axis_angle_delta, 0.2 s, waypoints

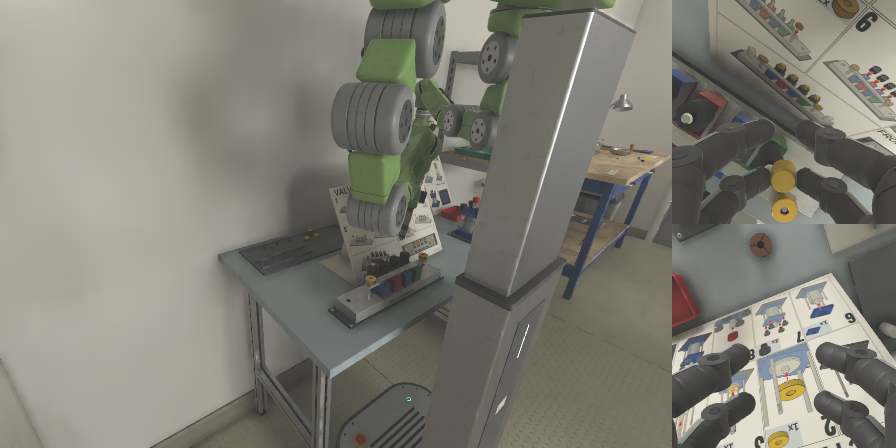R 481 -433 284, 0 0 -100, 35 94 0, 42, tips 19 -29 147, 18 29 147, -18 28 147, -18 -28 147. L 211 -12 163, 14 4 -99, 54 -84 4, 12, tips 19 14 147, 18 -14 147, -18 -15 147, -18 15 147. Base. Camera -329 688 551, 69 -60 -40, -64 -77 4

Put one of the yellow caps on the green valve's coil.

right position: 0.0 0.0 0.0; gripper: 4.2; thumb: 0.0 0.0 0.0; index: 0.0 0.0 0.0; middle: 0.0 0.0 0.0; ring: 0.0 0.0 0.0
left position: -1.7 0.0 -2.5; rotation: -0.04 0.81 -0.59 5.8; gripper: 1.3; thumb: 0.0 0.0 0.0; index: 0.0 -0.1 0.0; middle: 0.0 0.7 -0.2; ring: 0.0 -0.6 -0.2
base: 0.0 0.0 0.0
